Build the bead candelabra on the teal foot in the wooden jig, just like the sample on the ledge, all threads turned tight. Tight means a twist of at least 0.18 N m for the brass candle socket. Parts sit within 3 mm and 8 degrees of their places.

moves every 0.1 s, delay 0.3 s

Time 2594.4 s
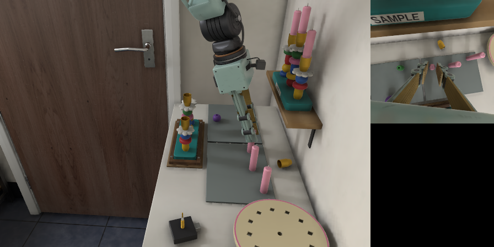C533 R550628436532594489467500406030e453464401

R500467500500500500506
R499466500
R500481500
R500494499
hold
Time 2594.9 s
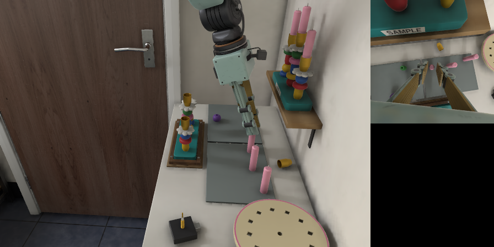C533 R549617436532594489467500406036e449457399

hold
hold
hold
hold
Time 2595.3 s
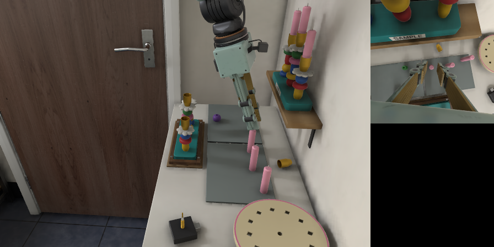C533 R549616436532594489467500406036e449457399

R500515501
R501529501
R501533501
R500522500
R499510500
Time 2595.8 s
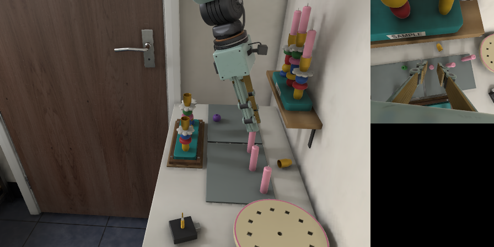C533 R550624436532594488467500406036e451460400

hold
R500500500
R500499500500500500478
hold
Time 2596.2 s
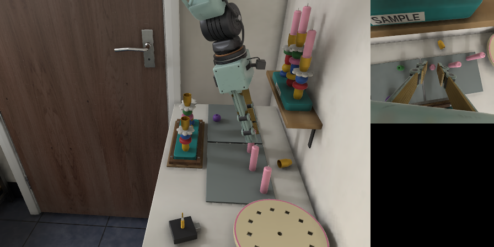C533 R550628436532594488467500406036e453464401

R500500500
hold
hold
hold
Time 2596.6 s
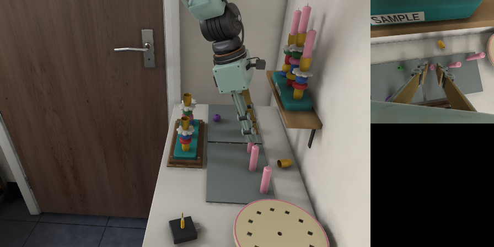C533 R550628436532594488467500406019e453464401

R500500500500500500493
R500500500500500500504
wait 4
R500492500
R500486500
R499491499
R500504499
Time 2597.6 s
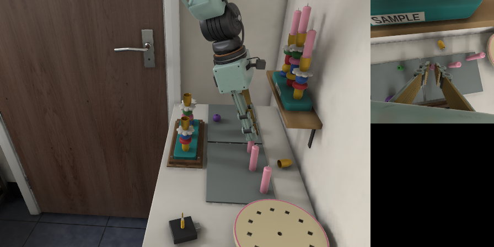C533 R550626436532594488467500406018e452463401

R501510500
R500509500
hold
R500502500
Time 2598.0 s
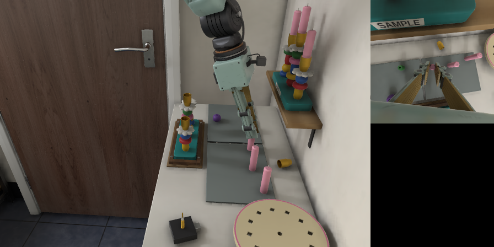C533 R550626436532594488467500406018e452463401

hold
hold
R500501500500500500511
R500500500
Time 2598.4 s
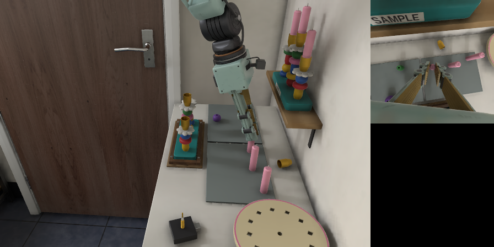C533 R550628436532594488467500406018e453464401

hold
hold
hold
hold
hold
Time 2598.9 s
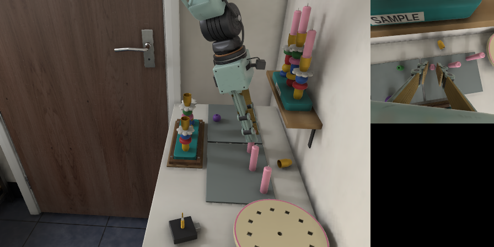C533 R550628436532594488467500406030e453464401

hold
hold
hold
R500483500
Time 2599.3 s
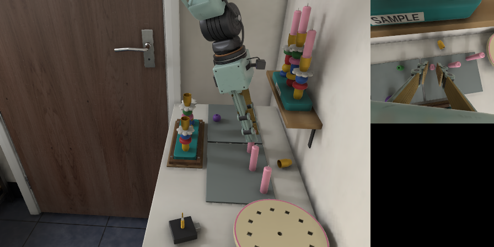C533 R550628436532594488467500406030e453464401

R500468500500500500506
R499467500
R500481500
R500493500
hold
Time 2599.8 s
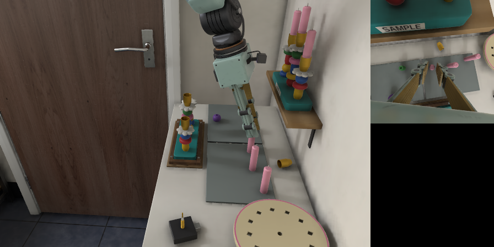C533 R550619436533594489467500406032e449458399

hold
hold
hold
hold
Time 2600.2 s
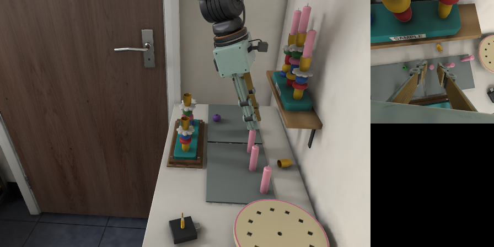C533 R549616436532594489467500406036e449457399

R500516500
R500530500
R501533500
R500522500
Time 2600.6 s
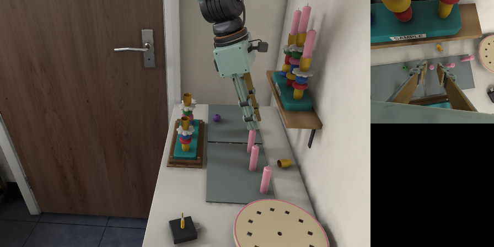C533 R549620436532594488467500406036e450458399

R500510500
hold
hold
R499499500501500500478
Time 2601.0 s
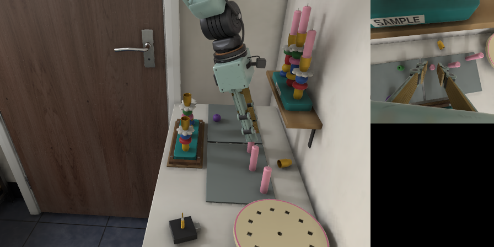C533 R550628436532594488467499406036e453464402

hold
hold
hold
hold
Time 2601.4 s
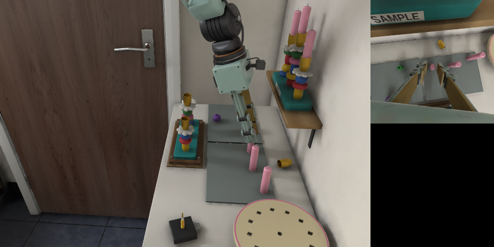C533 R549628436532594489467500406028e453464401

hold
R500501500500500500493
R500501500500500500504
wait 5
R500491500
R500484500
R500490500
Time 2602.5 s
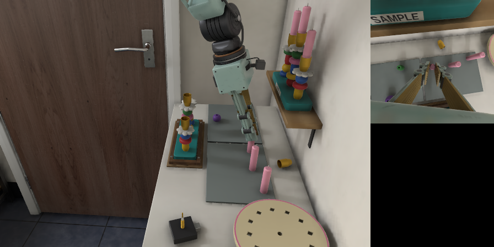C533 R549628436532594489467500406018e453464401

R500504500
R500512500
R500509500
R500506500
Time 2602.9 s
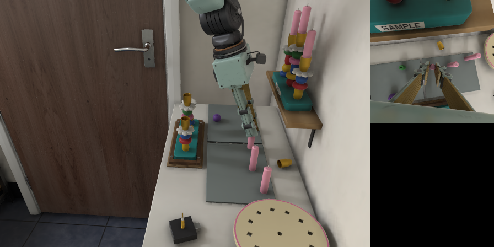C533 R549626436532594489467500406018e452462401

hold
R500500500
hold
R500500500500500500511
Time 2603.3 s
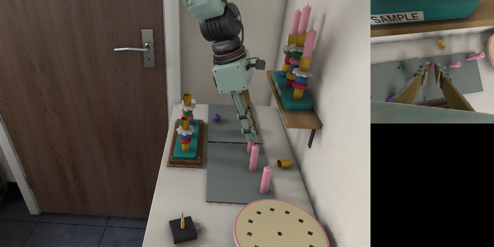C533 R549628436532594489467500406018e453464401

R500500500
hold
hold
hold
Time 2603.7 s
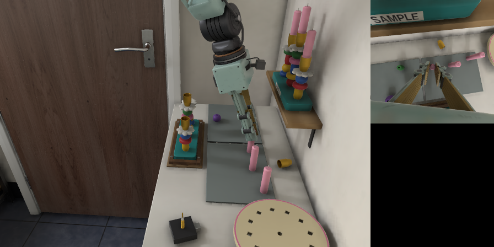C533 R549628436532594489467500406019e453464401

hold
hold
hold
hold
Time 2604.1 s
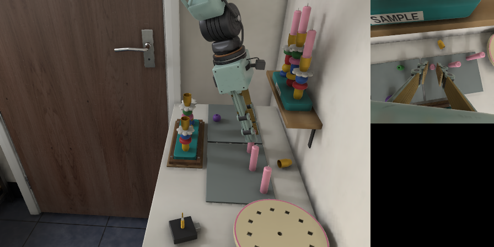C533 R549628436532594489467500406030e453464401

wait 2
R500483500
R500468500500500500506
R499467499
R501481500
R501493500
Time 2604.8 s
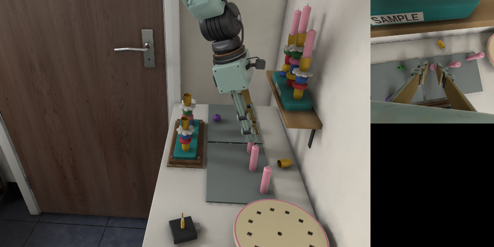C533 R550624436533594489467500406030e450459400

hold
hold
hold
hold
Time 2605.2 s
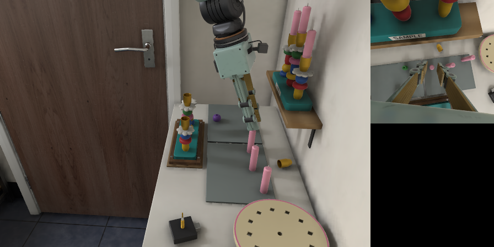C533 R549616436532594489467500406036e449456399

hold
R500515500
R500529500
R501533500
R500523500
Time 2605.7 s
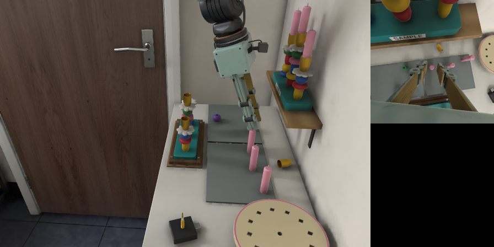C533 R550616436532594489467500406036e450458399

R500510501
hold
hold
R500500500500500500478
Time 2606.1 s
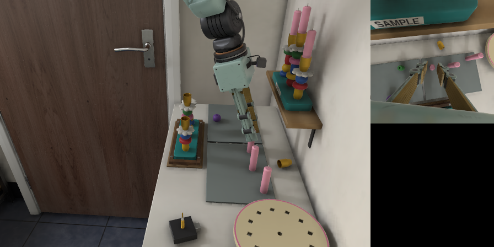C533 R550628436532594489467500406036e453464401

hold
hold
hold
hold
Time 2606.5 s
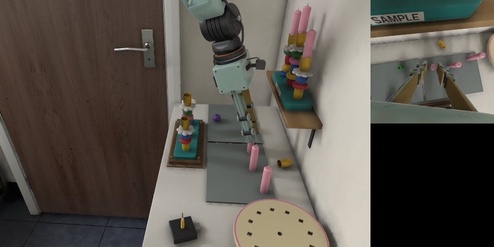C533 R550628436532594489467500406028e453464401

hold
R500490500500500500493
R500483500500500500504
R499490499
R500505499
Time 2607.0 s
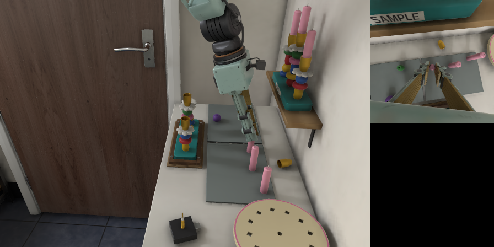C533 R550628436532594489467500406019e452463401

R501512499
R500510500
R500507500
hold
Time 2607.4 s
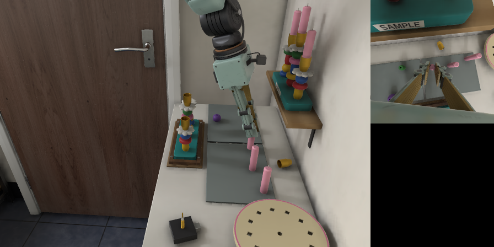C533 R550626436532594489467500406018e452463401

hold
hold
R500500500500500500511
hold
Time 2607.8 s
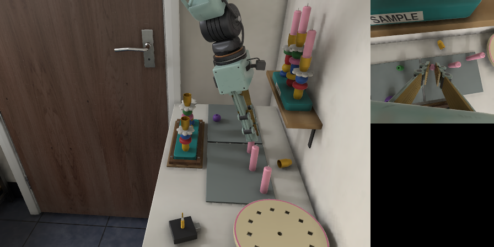C533 R550628436532594489467500406018e453464401

hold
hold
hold
hold
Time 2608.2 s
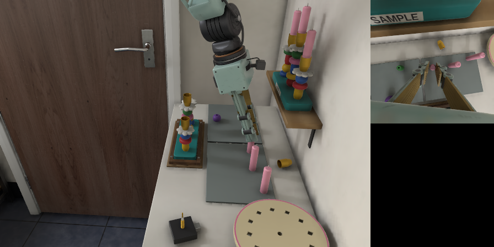C533 R550628436532594489467500406030e453464401

hold
hold
hold
hold
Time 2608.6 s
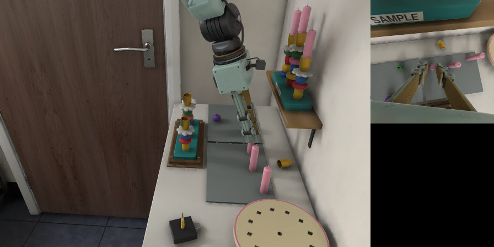C533 R550628436532594489467500406030e453464401

hold
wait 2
R500483500
R500468500500500500506
R499467500
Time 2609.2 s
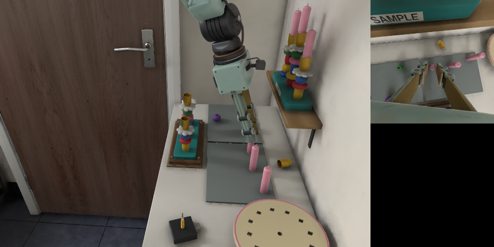C533 R550628436532594489467500406030e453464401

R500480500
R500492500
hold
hold
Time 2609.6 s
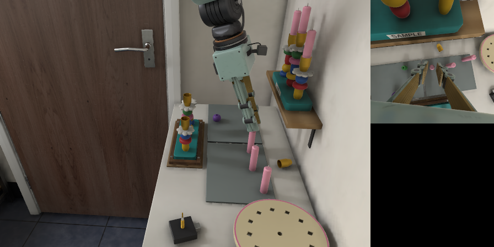C533 R549617436532594489467500406036e449457399

hold
hold
hold
R500515500
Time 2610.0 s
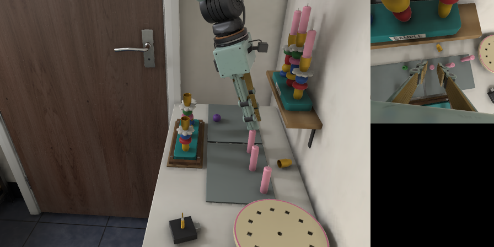C533 R549616436532594489467500406036e449456399

R500530500
R500533500
R499523499
R500509500
R500504500
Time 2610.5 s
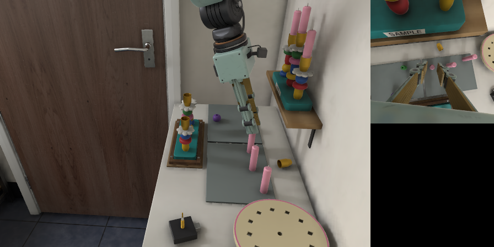C533 R549624436532594489467500406036e452462401

hold
R500500500500500500478
R500501500
hold
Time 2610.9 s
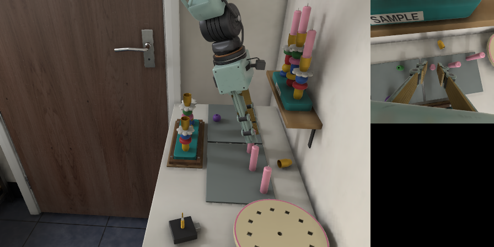C533 R549628436532594489467500406036e453464401

hold
hold
hold
R500500500500500500493
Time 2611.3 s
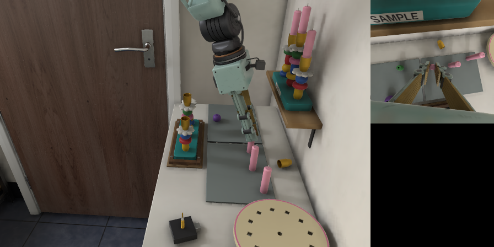C533 R549628436532594489467500406018e453464401

R500500500500500500504
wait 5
R500491500
R500484500
R499490500
R500504500
R501511500
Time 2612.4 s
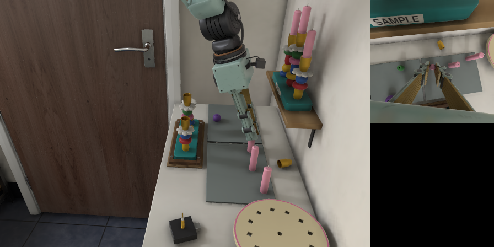C533 R549624436533594489467500406018e452462401

R501510500
hold
R500503500
hold
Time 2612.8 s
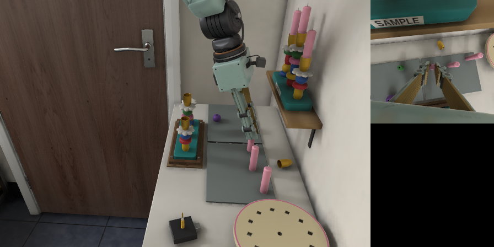C533 R549627436532594489467500406018e453463401

hold
R500500500500500500511
hold
hold
hold
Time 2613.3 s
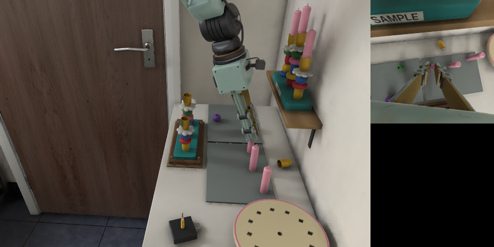C533 R550628436532594489467500406018e453464401

hold
hold
hold
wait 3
R500483500
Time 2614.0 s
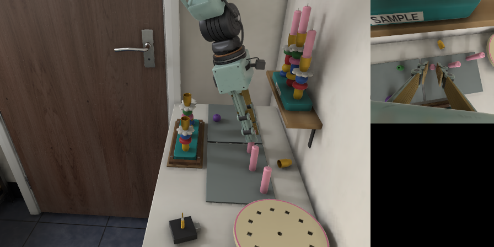C533 R550628436532594489467500406030e453464401

R500468500500500500506
R499467500
R500480500
R500493500
hold
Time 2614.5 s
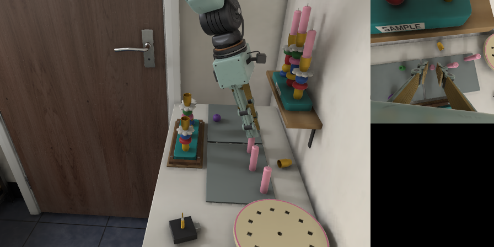C533 R549618436533594489467501406030e449457399

hold
hold
hold
hold
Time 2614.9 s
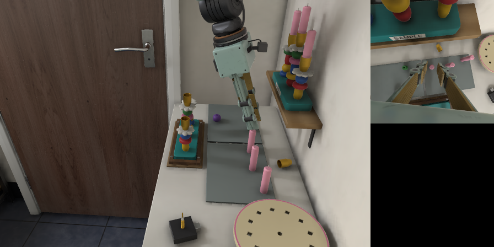C533 R549616436532594489467500406036e449456399

R500515500
R501529500
R501533500
R500522499
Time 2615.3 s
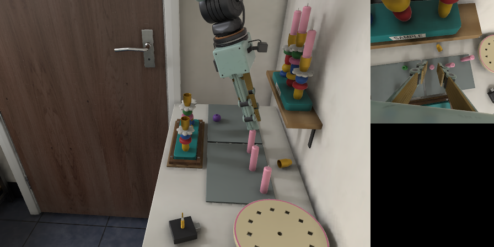C533 R549617436532594489467500406036e449458399

R500510500
hold
hold
R499499500500500500478
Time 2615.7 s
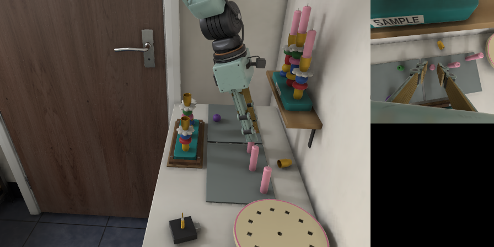C533 R550628436532594489467500406036e453464401

hold
hold
hold
hold
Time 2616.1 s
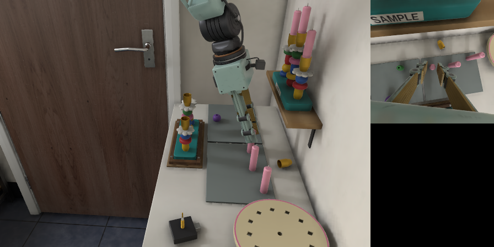C533 R549628436532594489467500406035e453464401

hold
hold
R500500500500500500493
R500500500500500500504
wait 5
R500491500
R500484500
R500490500
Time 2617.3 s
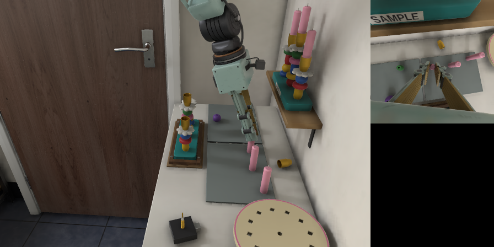C533 R549628436532594489467500406018e453464401

R501504500
R501511500
R500509500
R500506500
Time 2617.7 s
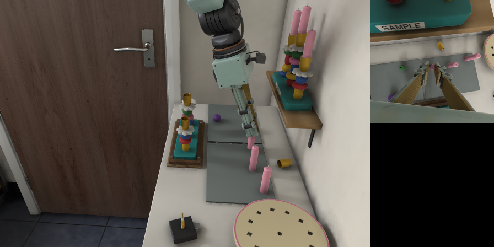C533 R549624436532594489467500406018e452462401

hold
hold
hold
R500501500500500500511
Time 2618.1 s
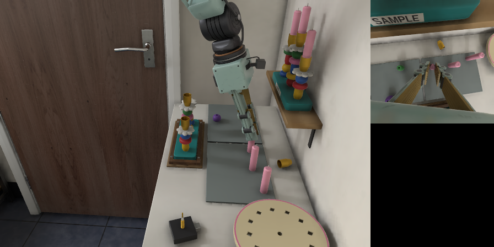C533 R550628436532594488467500406018e453464401

hold
hold
hold
hold
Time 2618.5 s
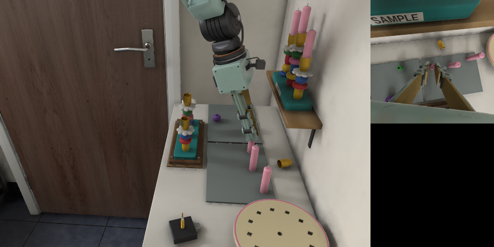C533 R550628436533594489467500406029e453464401

hold
R500483500
R500467500500500500506
R499466500
R500481500500500501500
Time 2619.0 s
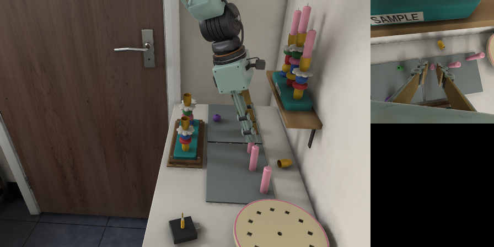C533 R550626436533594489467500406030e452462401

R500494500
hold
hold
hold
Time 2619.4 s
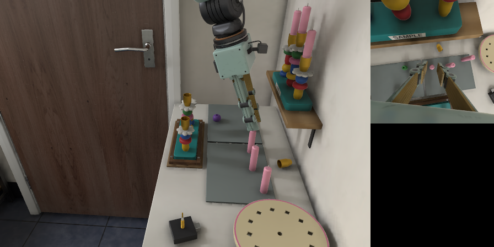C533 R549616436532594489467500406036e449456399

hold
hold
R500515500
R501530500
R501533500
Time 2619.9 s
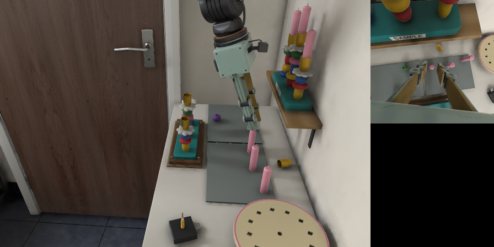C533 R549616436532594489467500406036e449456399

R500522499
R500509500
hold
hold
